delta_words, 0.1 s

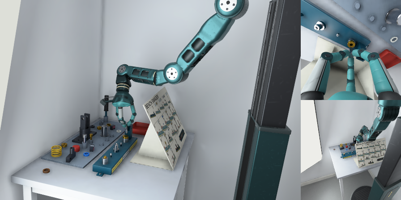R -85 441 1224, 16 99 1, 24 -5 97, 10, tips 0 -13 151, 11 7 152, -12 7 151. Base. Camera 563, 2 25 97, 100 -8 0

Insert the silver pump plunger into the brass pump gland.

R down 2 tipaway 0 close 10t500513492i481489487m519489488 B500500500
